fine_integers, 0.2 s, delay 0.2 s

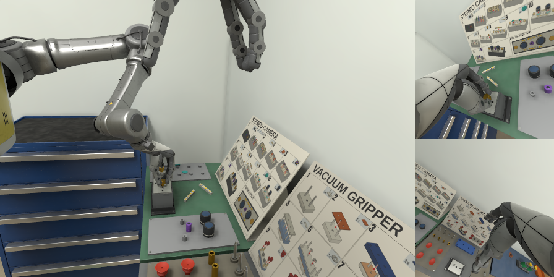R 569 -335 499, 0 0 -100, 100 0 0, 104, tips 9 -10 133, 25 112 135, 7 113 135, -11 113 131. L 528 88 107, 0 0 -100, -77 -64 0, 8, tips 16 -37 134, 26 -61 135, 7 -62 135, -11 -47 60. Base. Camera 516 -672 509, 19 93 -32, 98 -18 4
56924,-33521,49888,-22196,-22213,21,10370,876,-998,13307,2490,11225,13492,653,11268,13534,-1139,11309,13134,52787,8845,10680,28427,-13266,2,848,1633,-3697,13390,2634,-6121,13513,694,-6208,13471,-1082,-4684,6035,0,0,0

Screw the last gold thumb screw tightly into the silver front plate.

56937,-33668,49831,-22193,-22205,40,10370,877,-993,13308,2491,11221,13493,655,11266,13535,-1140,11305,13136,52716,8893,10271,28484,-13220,-97,0,1804,-5556,12755,2380,-5072,13119,577,-5365,13106,-1081,-4691,6037,-1,14,4
